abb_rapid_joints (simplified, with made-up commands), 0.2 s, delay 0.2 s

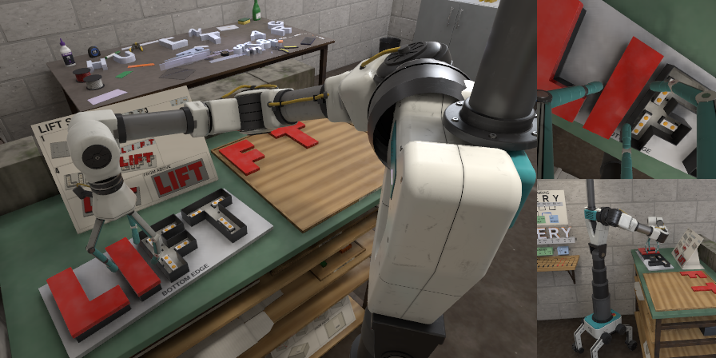R joints 62 29 -62 84 -117 100 -12, 558 -89 923, 0 0 -100, -53 -85 0, 82, tips 0 -48 199, 41 24 200, -41 24 199. Torso joints 434. Base. Camera 98 352 1549, 23 -76 -60, -96 -27 -3
MoveAbsJ [62.0,29.4,-61.7,84.2,-116.7,99.6,-11.8], v10, fine, tool0;
g_MoveTo 82.4;
Set_thumb [0.0,-47.7,199.3];
Set_index [41.1,23.6,199.5];
Set_middle [-41.1,24.0,199.1];
Set_torso [433.9];
Set_base [0.0,0.0,0.0];

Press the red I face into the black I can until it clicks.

MoveAbsJ [62.5,29.0,-61.6,84.0,-116.5,100.1,-11.6], v20, fine, tool0;
g_MoveTo 71.8;
Set_thumb [0.0,-41.7,199.3];
Set_index [37.1,21.6,199.5];
Set_middle [-37.1,21.0,199.0];
Set_base [0.1,0.1,0.0];
